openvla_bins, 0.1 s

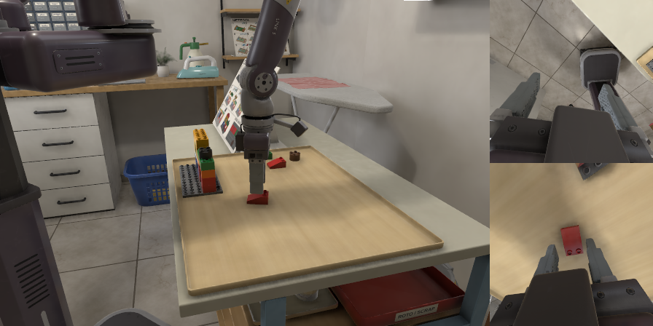R 29 44 731, 1 93 37, 13 -37 92, 45. L -409 -362 1072, 1 93 36, 68 26 -69, 94. Base. Camera 362, -2 -93 -37

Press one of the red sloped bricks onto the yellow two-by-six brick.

128 128 128 128 128 128 123 128 128 128 128 128 128 255 128 128 128
